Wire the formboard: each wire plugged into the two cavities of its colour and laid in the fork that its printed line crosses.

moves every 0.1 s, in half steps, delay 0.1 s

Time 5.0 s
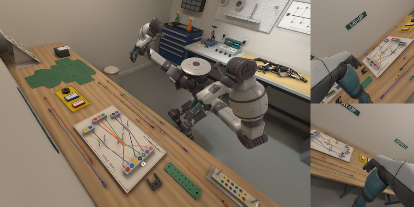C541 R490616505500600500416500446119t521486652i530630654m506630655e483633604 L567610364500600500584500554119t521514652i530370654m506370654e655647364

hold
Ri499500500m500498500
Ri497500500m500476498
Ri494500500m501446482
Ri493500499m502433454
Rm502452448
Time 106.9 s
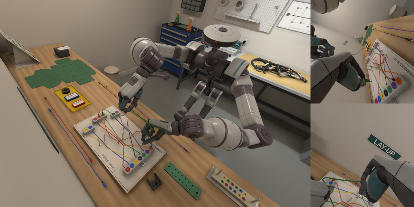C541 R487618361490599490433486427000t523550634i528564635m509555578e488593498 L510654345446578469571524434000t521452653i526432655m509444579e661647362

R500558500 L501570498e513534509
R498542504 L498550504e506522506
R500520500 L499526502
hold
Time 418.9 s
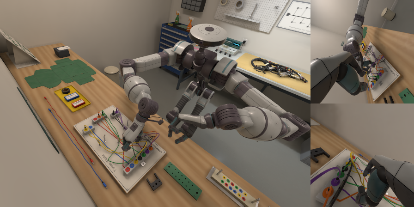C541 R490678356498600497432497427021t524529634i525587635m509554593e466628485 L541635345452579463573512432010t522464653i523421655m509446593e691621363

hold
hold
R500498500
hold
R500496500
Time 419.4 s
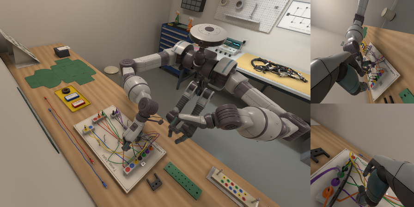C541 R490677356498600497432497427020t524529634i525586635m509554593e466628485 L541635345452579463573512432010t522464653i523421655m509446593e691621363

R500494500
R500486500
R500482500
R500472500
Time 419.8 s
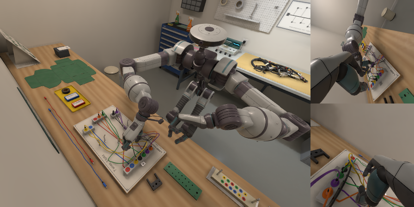C541 R491675356498600497432496427020t524529634i525586635m509554593e466627485 L541635345452579463573512432010t522464653i523421655m509446593e691621363

R499460502
R495426502
R482402504t500502500i500498500
R444410511t500505500i501495500
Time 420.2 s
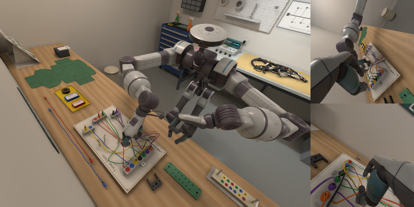C541 R489661356498600497432496427020t524530634i525586635m509554593e466619485 L541635344452579463573512432010t522464653i523421655m509446593e691621363

R403442521
R373478525i501495500
R365500528i500495500
R365512528t500502499i500495500
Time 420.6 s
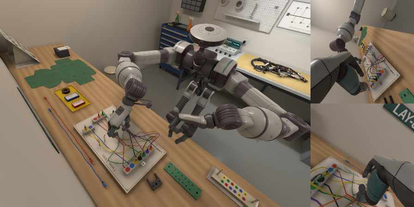C541 R466654361498600498432497427012t524534634i526580635m509554593e461616494 L541635345452579463573512432010t522464653i523421655m509446593e691621363

R370510528t500502499i500495500
R385508525t500503500i501495500
R403506521t500503500i501495500
R433504512t500503500i501495500
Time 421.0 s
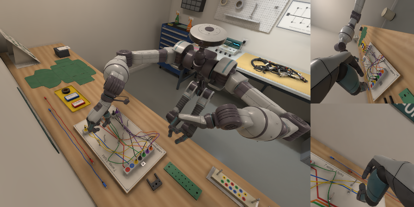C541 R442656366498600497432497427006t524537633i527573635m509554593e457618502 L541635345452579463573512432010t522464653i523421655m509446593e691621363

R458504507t499504500i500495500
R483502502t500504500i500495500
Rt500504500i500495500
Rt500505500
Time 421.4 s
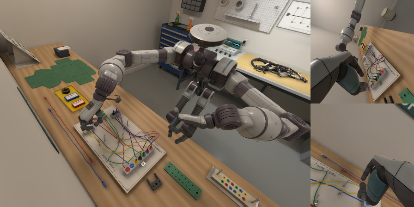C541 R436656367498600497432496427000t524542633i527567635m509554593e457618503 L541635345452579463573512432010t522464653i523421655m509446593e691621363

Rt500505500
Rt500505500i500499500
Rt500505500
Rt500505500
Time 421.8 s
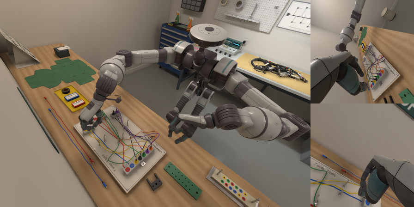C541 R436656367498600497432496427000t524547634i528566636m509554593e457618503 L541635345452579463573512432010t522464653i523421655m509446593e691621363

Rt500501499i500498499
Rt501504497i501495497m500500499
R497504496t500499498i500500498
R494510494t500492501i499510500
R493518492t500487501i498516500m500500501
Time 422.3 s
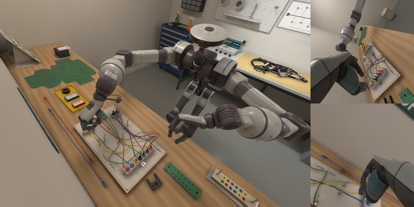C541 R436657367498600497432496427000t524548632i528566634m509554592e457618503 L541635345452579463573512432010t522464653i523421655m509446593e691621363

R493524492t500488502i498514501
R495532493t500493500
R496538495
R496546498
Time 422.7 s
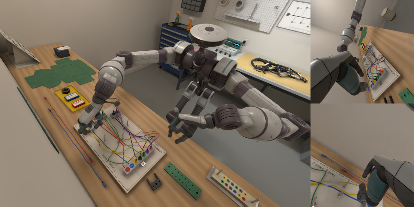C541 R435662365498600497432496427011t524536634i526581635m509554593e458621502 L541635345452579463573512432010t522464653i523421655m509446593e691621363

R498548499500500500500
R500548500
R500542500
R500530500
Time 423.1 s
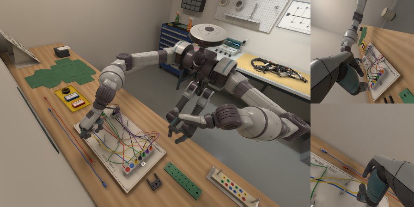C541 R435672365498600497432497427012t524535633i526581635m509554593e458626502 L541635345452579463573512432010t522464653i523421655m509446593e691621363

R500518500
R500510500
hold
hold
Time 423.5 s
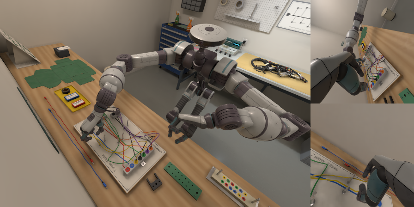C541 R434676365498600497432496427012t524535633i526581635m509554593e458627502 L541635345452579463573512432010t522464653i523421655m509446593e691621363

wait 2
R500504500t500504500i500496500
R500508500t500505500i501495500
Ri501495500
R500502500i501495500
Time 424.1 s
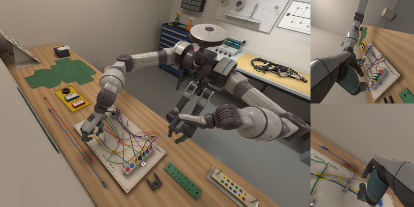C541 R434677365498600497432497427005t524539633i527577635m509554593e458627502 L541635345452579463573512432010t522464653i523421655m509446593e691621363

Ri500495500
Rt500502500i500495500
Rt500503500i500495500
Rt500504500i501495500
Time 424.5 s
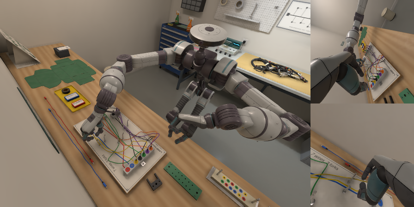C541 R434677365498600497432496427001t524542634i527571636m509554593e458627502 L541635345452579463573512432010t522464653i523421655m509446593e691621363

Rt500504500i501495500
Rt500504500i501495500
Rt500504499i500495499
Rt500505500i500495499
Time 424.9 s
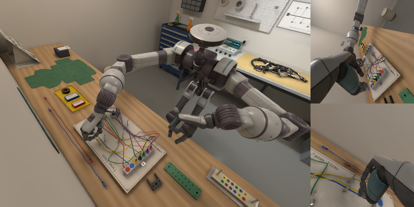C541 R434677365498600497432496427000t524546634i528565636m509554593e458627502 L541635345452579463573512432010t522464653i523421655m509446593e691621363

hold
Rt500502499i500499499
Rt501509495i502491494m500500498
Rt503517490i504484489m500499496
Rt504523486i505479485
Rm500500496
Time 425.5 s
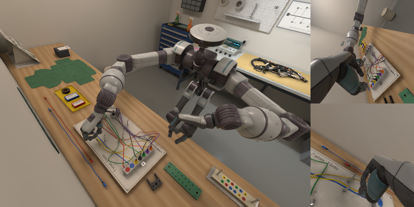C541 R434677365498600497432496427000t525549633i528563635m509553590e458627502 L541635345452579463573512432010t522464653i523421655m509446593e691621363

Rm500500496
Rt503521487m500500496
R500496500m500500496
R501484498m500500496
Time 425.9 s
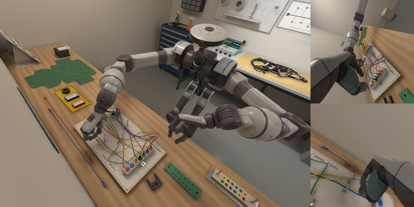C541 R434677365498600497432496427000t524549633i528563635m509554585e458627502 L541635345452579463573512432010t522464653i523421655m509446593e691621363

R505472496m500500496
R507466495m500500496
R514470494m500501497
R521478495
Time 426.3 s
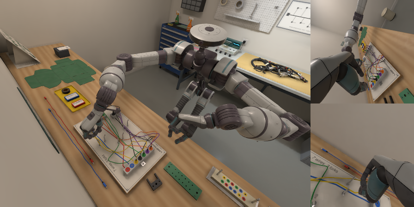C541 R436670364498600497432496427000t524549633i528563635m509554580e458625501 L541635345452579463573512432010t522464653i523421655m509446593e691621363

R524492502m500502499
R518506512
R510518519m500501499
R496528516
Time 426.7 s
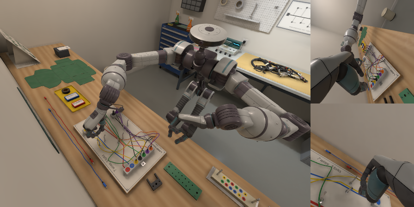C541 R439671366498600497432496427000t524549633i528563635m509556579e457625503 L541635345452579463573512432010t522464653i523421655m509446593e691621363

R490532510
R487532507
R490524506
R494512503
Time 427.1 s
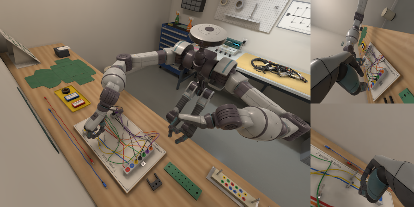C541 R437677368498600497432497427000t524549633i528563635m509556578e457628505 L541635344452579463573512432010t522464653i523421655m509446593e691621363

hold
hold
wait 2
R494492494
R489484492
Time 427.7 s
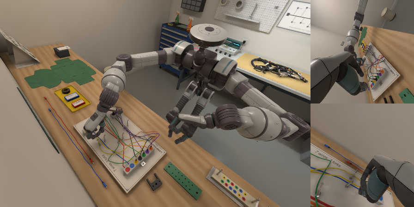C541 R437677368498600497432497427000t524549633i528563635m509556578e457628505 L541635345452579463573512432010t522464653i523421655m509446593e691621363

R486476488
R486474488
R490468493
R492466498
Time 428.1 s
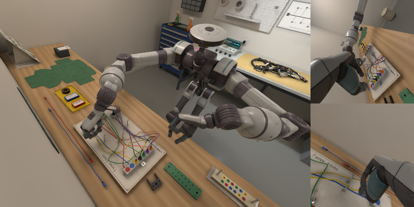C541 R434672365498600497432497427000t524549633i528563635m509556578e457625502 L541635345452579463573512432010t522464653i523421655m509446593e691621363

R495468502
R496476503
R499488502
hold
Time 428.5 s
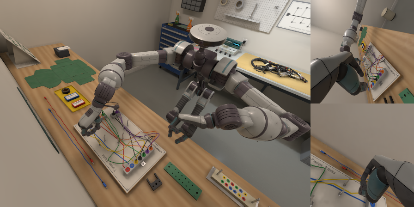C541 R433666366498600497432496427000t524549633i528563635m509556578e457623502 L541635345452579463573512432010t522464653i523421655m509446593e691621363

R500500500
hold
hold
R496500498497500496500
R492500494493500492500
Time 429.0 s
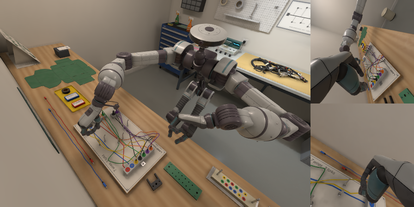C541 R433666366498600497432496427000t524549633i528563635m509556578e457623502 L541635345452579463573512432010t522464653i523421655m509446593e691621363

R489498492487500486500
R487496491480500478500
R489494494476500473500
R495492497474500472500
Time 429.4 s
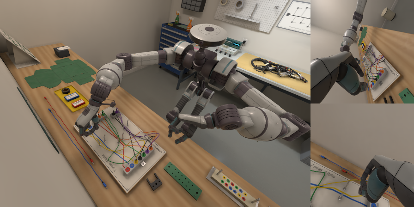C541 R432665363510599487431497427000t524549633i528563635m509556578e456627505 L541635345452579463573512432010t522464653i523421655m509446593e691621363

R498492499476500476500
R499492502481500481500
R502496501487500486500
R502496501491500491500
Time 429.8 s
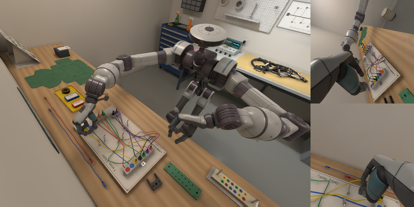C541 R432663363525593472431497428000t524549633i528563635m509556578e455631511 L541635345452579463573512432010t522464653i523421655m509446593e691621363

hold
hold
hold
hold
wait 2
